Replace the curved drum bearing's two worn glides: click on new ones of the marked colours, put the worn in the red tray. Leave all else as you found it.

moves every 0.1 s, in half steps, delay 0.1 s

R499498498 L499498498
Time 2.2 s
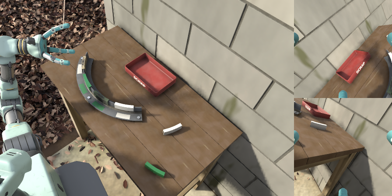C555 R554732290507507600599510492142t500418647i571541647m429541647e502762193 L422682434599507508508503400142t500582647i571459647m429459647e351740401

B500502506
B501508521
B501515539
L493500504 B501519552
B501520554
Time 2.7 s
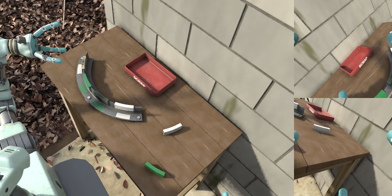C555 R551733307497507600599510502142t500418647i571541647m429541647e508762206 L406682438598507518518504402142t500582647i571459647m429459647e337740399

B501517545
B501511527
hold
hold
hold
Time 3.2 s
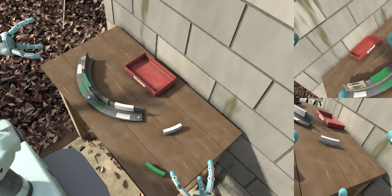C555 R546732324489507599599510511142t500418647i571541647m429541647e512762219 L390682441596507526526503404142t500582647i571459647m429459647e325740396

hold
hold
hold
hold
hold
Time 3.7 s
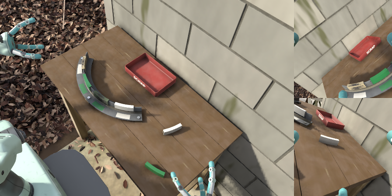C555 R546732324489507599599510511142t500418647i571541647m429541647e512762219 L390682441596507526526503404142t500582647i571459647m429459647e325740396

hold
R494498500497496497500t500508500i493496500m507496500 L509502495502504506500t500492500i493504500m507504500
R486498503491490492500t500512500i490494500m510494500 L521510493502508512500t500488500i489506500m511506500
R477496508483482487500t500511500i490494500m510494500 L542522488505514521500t500489500i490506500m510506500
R470496510475476483500t500509499i491495499m509495499 L558530483505520528500t500491500i491505500m509505500
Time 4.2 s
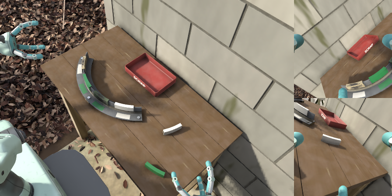C555 R543733324484512598599507515126t500429647i561535647m439535647e515759218 L393684440597513523522506403125t500571647i561465647m439465647e324738397

R465496514472474480500t500506500i491495500m509495500 L567536480507524534500t500494500i490506500m510506500
R462496513472472478500t500505500i491495500m509495500 L571540478508526535500t500495500i490506500m510506500
R460496513472470478500t500505500i490494500m510494500 L571542478508526535500t500495500i491505500m509505500
R460494513470470479500t500507500i490494500m510494500 L571544478506526536500t500493500i490506500m510506500
R460496513470470479500t500508500i490494500m510494500 L570546477506526536500t500492500i490506500m510506500
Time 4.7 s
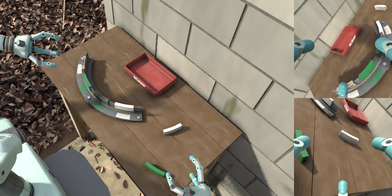C555 R535733328468537587593496536099t500438647i548527647m452527647e527745221 L409694436593537505500514401099t500562647i548472647m452472647e323727401

R461496515470472479500t500508500i490494500m510494500 L570548477506526536500t500492500i490506500m510506500
R461496515472470478500t500508500i490494500m510494500 L570550475507528534500t500492500i490506500m510506500
R461494515472470478500t500508500i490494500m510494500 L571550474505528534500t500492500i490506500m510506500
R459494516472470478500t500509500i489494500m511494500 L570552475505528534500t500491500i489506500m511506500
R459496516470472479500t500511500i489494500m511494500 L570552475506528536500t500490500i489506500m511506500
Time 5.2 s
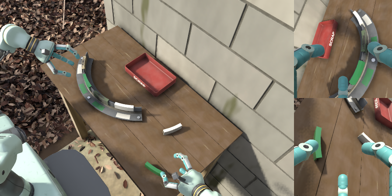C555 R526733331459561568582492557068t500451647i533519647m467519647e537733232 L425707430578561489475515404067t500549647i533481647m467481647e326708408

R459496516470472479500t500512500i490494500m510494500 L569556473505528534500t500488500i490506500m510506500
R459496516470470479500t500512500i495497500m505497500 L570556470505528534500t500488500i495503500m505503500
R459496516472470478500t500512500i496498500m504498500 L568560471504528532500t500487500i496502500m504502500
R457498516472470478500t500503499i498499499m502499499 L568560469505528534500t500496499i497501499m503502499
R459506516472472478500t500512496i482490492m518490492 L568564469503528533500t500487495i482510492m518510492e615410533
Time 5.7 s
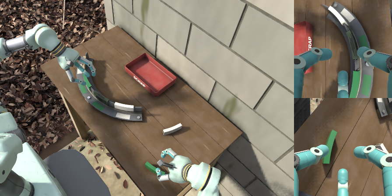C555 R517734334458581542565495575042t500468647i524514647m476514647e543721248 L439721424555580477452508413042t500532647i524486647m476486647e340680415

R461518515472472478500t500504500i499500500m501500500 L563566468502526531500t500496500i500501500m500500499
R470532510478480484500t500503501 L547562476501520523500t500488497i488507495m512507495
R480540504489488491500t500500501i502501501m498501501 L528552484502512512500t500479491i479512486m521512486
R491532499t500501500i504502501m496502501 L509530491t500502501i506496502m493496503
R495516497499498498500
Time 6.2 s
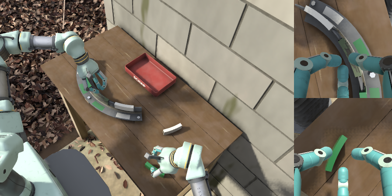C555 R511741336463590524554500584033t500473646i520512645m480512645e544716259 L449734420538588471439500420002t500513640i507497639m493497639e358672420

Ri504502501m496502501e498510507
Rt500500501 Lt500505502
L500498500
L500498500501500502500
hold
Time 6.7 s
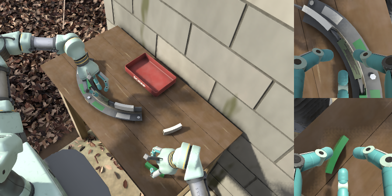C555 R511741336463590523554500584038t500473647i523514646m477513646e544717260 L449735420538588471439500420037t500527646i523487646m477487647e358672420

Li501500500
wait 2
R499496496 L499496496
L498494494
hold
R499496496
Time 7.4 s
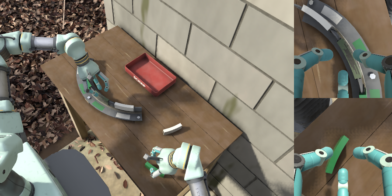C555 R511741336463590523554500584038t500473647i523514646m477514646e544717259 L448734420538588471439500420038t500527646i523487646m476487647e358671420

hold
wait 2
B502501499
B508505497
B513508494
B513508495
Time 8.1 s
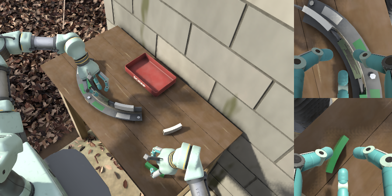C555 R512741337464590524554499584038t500473647i523514646m477513646e545717261 L450733421538588471439500421038t500527646i523487646m476487647e361671423

hold
hold
hold
hold
hold
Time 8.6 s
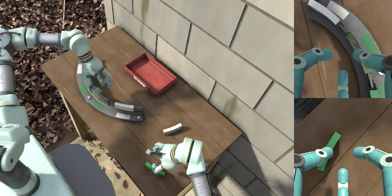C555 R513741339464590524555500584038t500473647i523514646m477513646e545717262 L451734424537588471438500421038t500527646i523487646m476486647e361671425

hold
hold
hold
hold
hold
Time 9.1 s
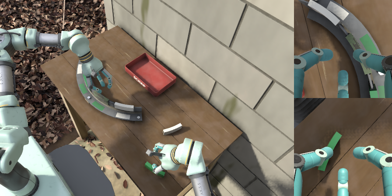C555 R513741340464590524555500584038t500473647i523514646m477513646e545717263 L452734424537588471438500421038t500527646i523487646m476486647e361671425

hold
hold
R499482498 L492490488
R496466495 L484484478500498500500
R491468484500498500500 L480492473
